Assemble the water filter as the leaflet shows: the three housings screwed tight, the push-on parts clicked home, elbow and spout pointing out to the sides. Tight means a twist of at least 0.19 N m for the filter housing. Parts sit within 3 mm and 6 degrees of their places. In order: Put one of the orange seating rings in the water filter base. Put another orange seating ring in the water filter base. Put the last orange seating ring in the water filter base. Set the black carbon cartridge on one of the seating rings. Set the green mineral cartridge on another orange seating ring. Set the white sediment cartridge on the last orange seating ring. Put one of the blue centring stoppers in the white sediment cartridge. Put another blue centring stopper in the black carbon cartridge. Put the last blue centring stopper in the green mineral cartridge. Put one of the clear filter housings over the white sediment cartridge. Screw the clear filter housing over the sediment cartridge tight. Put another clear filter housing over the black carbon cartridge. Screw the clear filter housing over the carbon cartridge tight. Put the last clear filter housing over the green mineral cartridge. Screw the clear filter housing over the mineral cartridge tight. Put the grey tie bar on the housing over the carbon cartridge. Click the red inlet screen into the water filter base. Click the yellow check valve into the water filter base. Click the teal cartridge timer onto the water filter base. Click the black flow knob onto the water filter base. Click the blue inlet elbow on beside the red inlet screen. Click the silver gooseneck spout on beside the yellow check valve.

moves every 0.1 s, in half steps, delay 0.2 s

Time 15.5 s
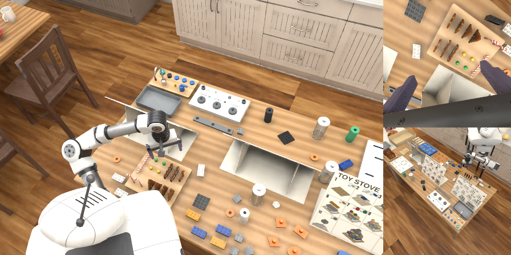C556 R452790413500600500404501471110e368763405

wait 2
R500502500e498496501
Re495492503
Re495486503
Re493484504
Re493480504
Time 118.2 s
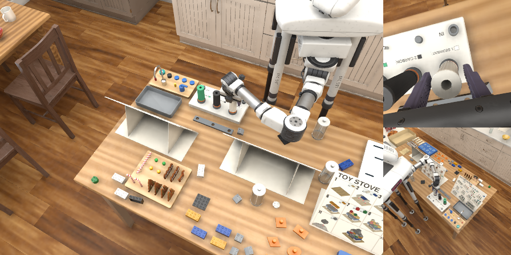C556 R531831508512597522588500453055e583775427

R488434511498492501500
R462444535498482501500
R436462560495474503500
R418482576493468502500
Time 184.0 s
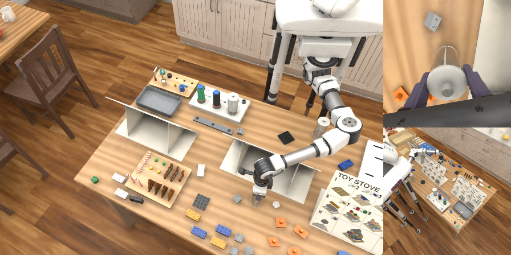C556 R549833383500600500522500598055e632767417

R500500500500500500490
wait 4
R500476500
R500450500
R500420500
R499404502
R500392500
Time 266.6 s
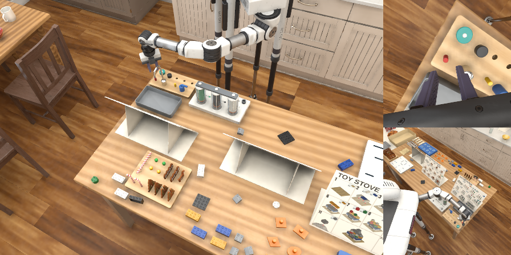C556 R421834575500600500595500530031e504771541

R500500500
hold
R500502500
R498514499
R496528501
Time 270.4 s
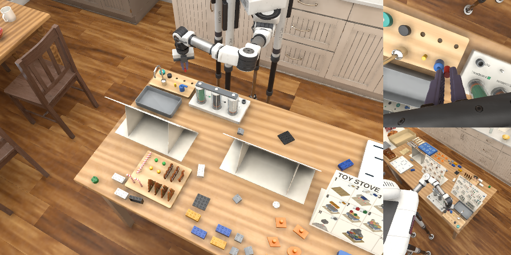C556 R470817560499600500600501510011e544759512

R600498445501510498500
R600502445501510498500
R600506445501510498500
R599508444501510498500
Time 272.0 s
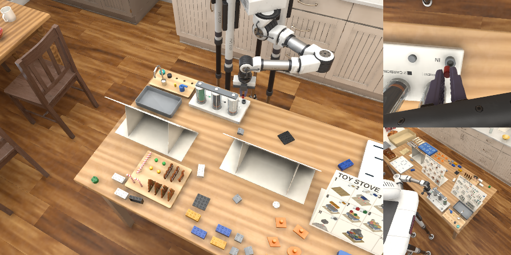C556 R546837522500600501598500483011e636781525

hold
hold
R498508499
R498518499500502500500
R498524499
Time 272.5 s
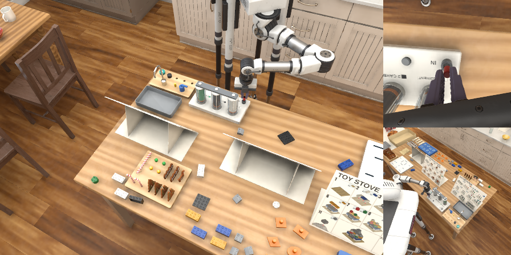C556 R547838522500600500598500483011e637781525

R500524500
R500522500
R500518500
hold
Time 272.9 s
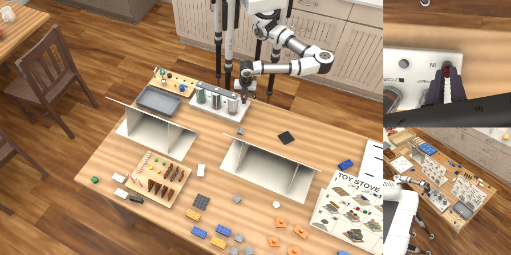C556 R547843522500600501598500482011e637784525

hold
R501504498500500500517
hold
hold
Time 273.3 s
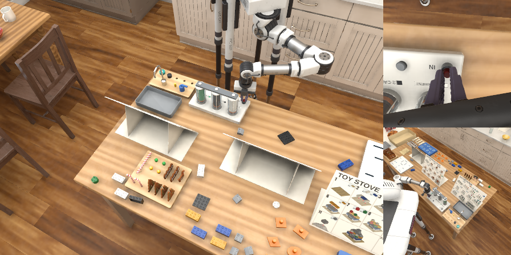C556 R547844522500600500598500482011e637784525

R500504500
hold
hold
hold
R500476500500496500503
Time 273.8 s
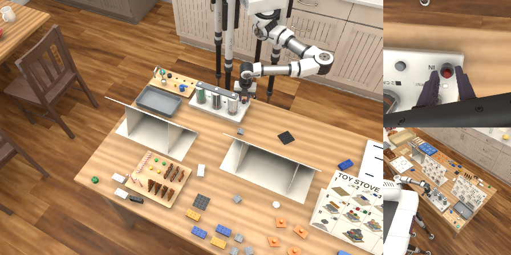C556 R547845522500600500598500482028e637784525

R495450503500492500500
R481424509500486500500
R462412516500478500500e461460469
R439414523500474500500e434452455
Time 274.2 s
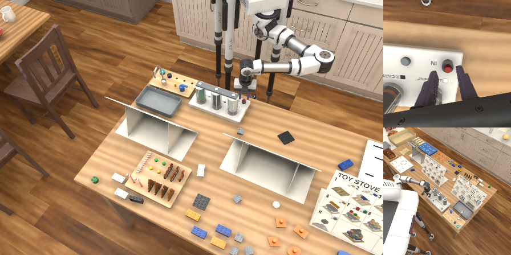C556 R545836523500600500599500487031e635780524

R422424531500474500500
R409438537500474500500
R400450539500472500500
R395462541500472500500
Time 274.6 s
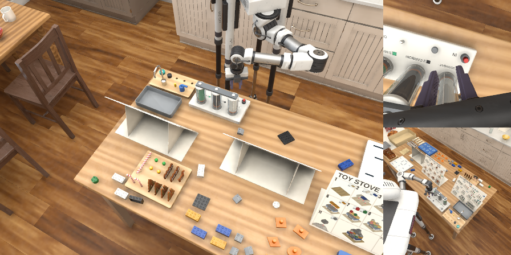C556 R533821527500600500600500503031e624772517

R395470541500474500500
R395480543499474502500
R393486543499474502500
R390492544499472502500
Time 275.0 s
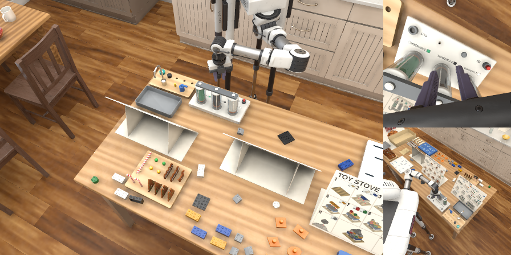C556 R512813536500600500597499523031e600761508

R390498544499472502500
R390504544499474502500
R393510543499474502500
R393520543499474502500
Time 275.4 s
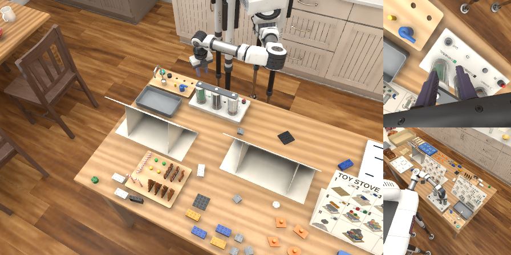C556 R486812546500600500590500544031e568754508

R395528541499472502500
R398540540499472502500
R403550535501474502500
R418568529501474502500
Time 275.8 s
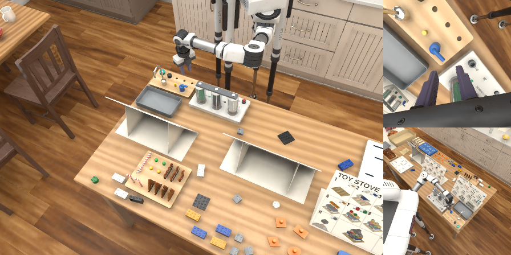C556 R464817555500600500580500560031e544754514

R437582523499476502500
R464580514499482502500
R484564504499490502500
R497536497
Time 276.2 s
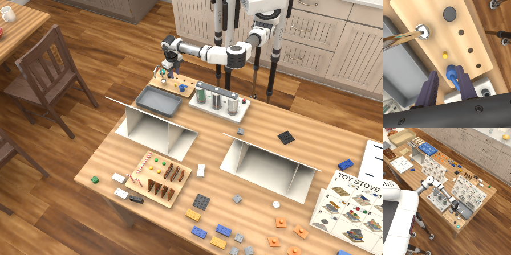C556 R451832561500600500569500573031e530762519

hold
R501502498500500500500
hold
R500504500
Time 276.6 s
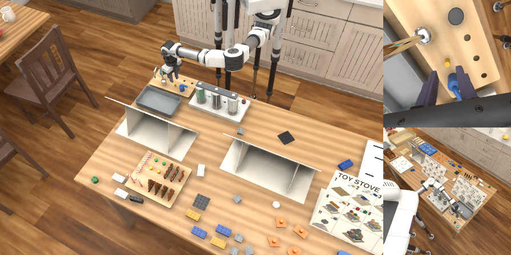C556 R450837560499600500567501574031e529764519

R499514502
R499528502
R499536502
R502538501
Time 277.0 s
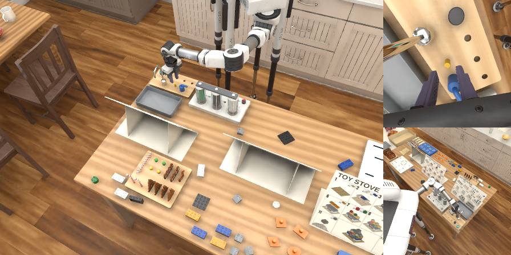C556 R450839560500600500567500574031e529765519

R502534501
R500524500
R500512500
hold
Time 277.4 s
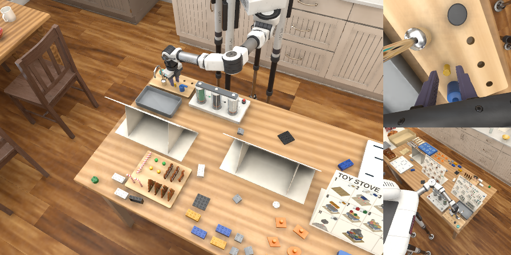C556 R450846561500600500567500574031e528769518

hold
R500500500501500498469
hold
hold
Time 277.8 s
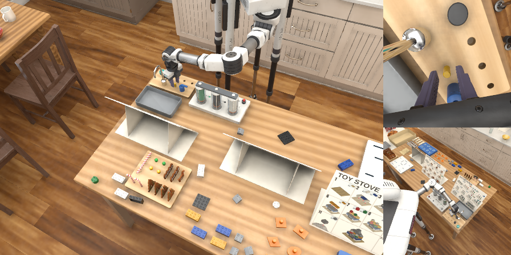C556 R451847561500600500567500574031e528769518

R500500500
hold
hold
hold
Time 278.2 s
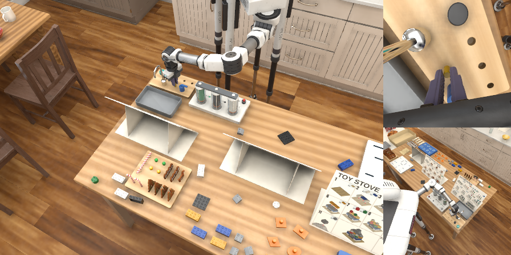C556 R451847561500600500567500574012e528769519

hold
R500478500
R504454499500504500500
R523434494500520500500
R543428490500538500500
R563444486502556501500
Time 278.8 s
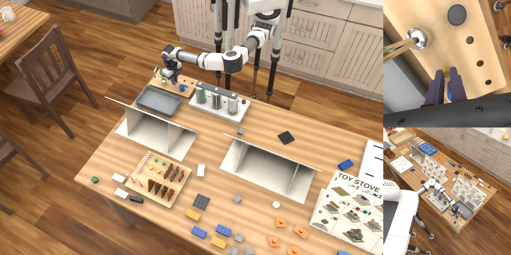C556 R451841561500600500569500572012e530765518

R575468481500568500500
R582488479501574498500
R581496481501576498500
R581502481501576498500
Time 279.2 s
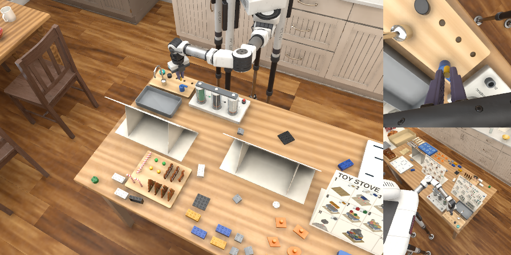C556 R464831557499600500593501538012e544761512

R581504481501574498500
R582510479501574498500
R577518482501570498500
R556530488500552500500
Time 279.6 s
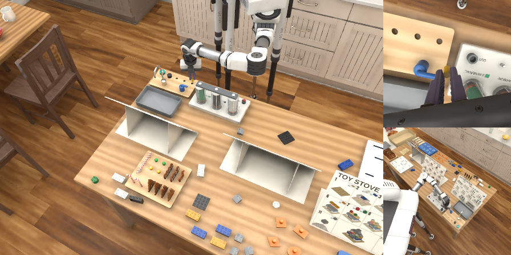C556 R481831553500600500599500485012e560763506

R530538492500530500500
R511528497
hold
hold
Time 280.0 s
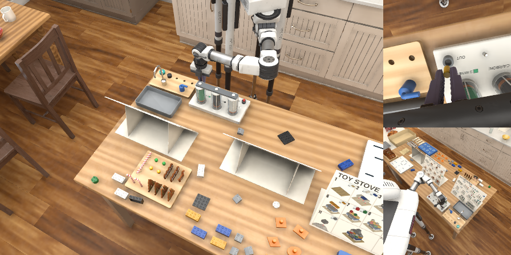C556 R491837551500600500589500454012e568767504

R500500500
R500502500
R499508502
R501516502
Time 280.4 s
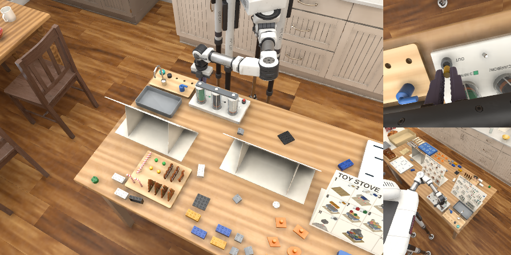C556 R491838551500600500589500454012e568767504

R501524502
R500528500
R500524500
R500518500
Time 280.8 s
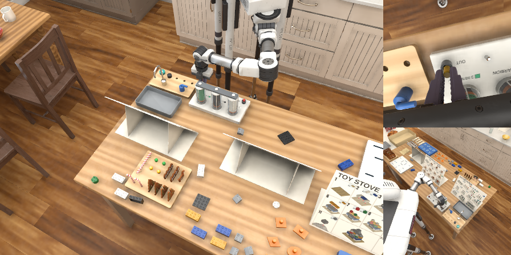C556 R492842551500600500589500454012e568768504

R500510500
hold
hold
R500504500500500500517
hold
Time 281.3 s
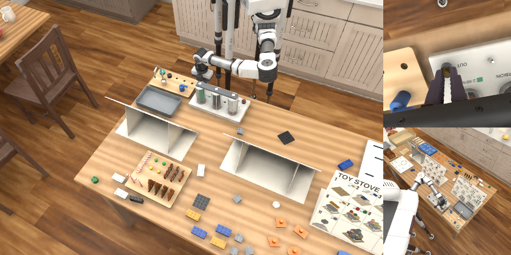C556 R492844551500600500589500454012e567770504

hold
hold
hold
hold
hold
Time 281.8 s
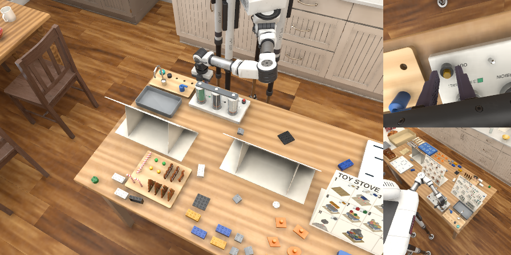C556 R492845551500600500589500454029e567770504

hold
R498478501500504500526
R494452505500510500500
R477430514500522500500
R456424526500532500500
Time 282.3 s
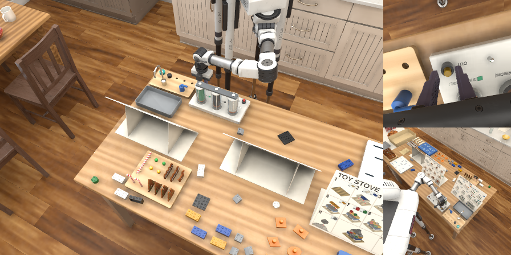C556 R491842551500600500588500453029e567770504

R433430542500538500500
R419444553500538500500
R409460558500540500500
R407472559500540500500
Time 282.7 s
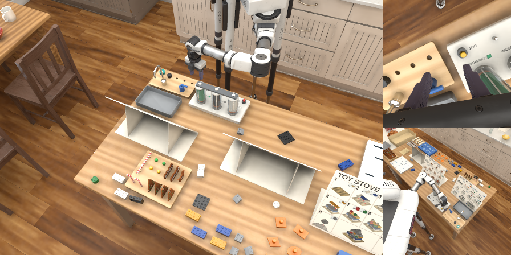C556 R479826559500600500573500432055e553763508

R404484561500540500500
R402492560500538500500
R402502560499538502500
R402510560499540502500
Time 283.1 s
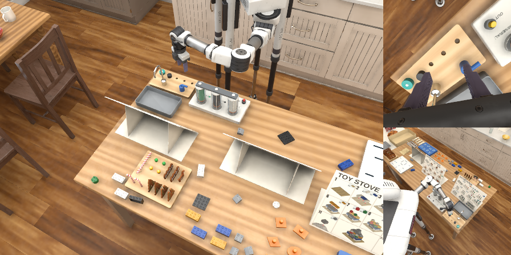C556 R459822571501600500551500414055e531763518

R405522559499540502500
R408536556499540502500
R418554548499538502500
R433568540499536502500
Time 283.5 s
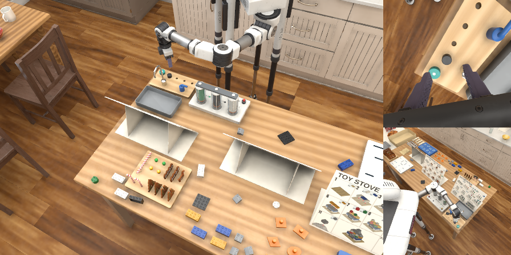C556 R439826584500600500524500403055e513767532

R459568523501526502500
R483560507501514502500
R496536499
R500514500499502502500
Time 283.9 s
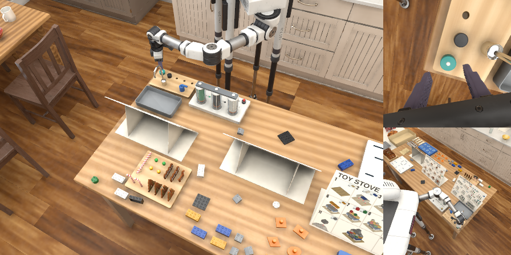C556 R430839589500600500505500400055e505775540

hold
R501500498
hold
hold
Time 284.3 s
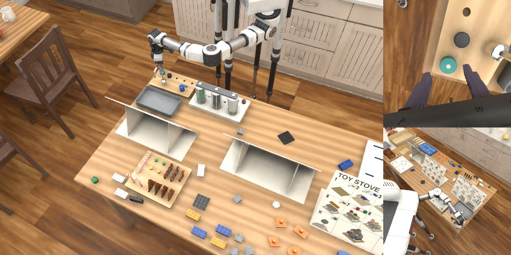C556 R430841589499600500504500400055e505775539

R499516498
R499530498
R499540498
R499542498
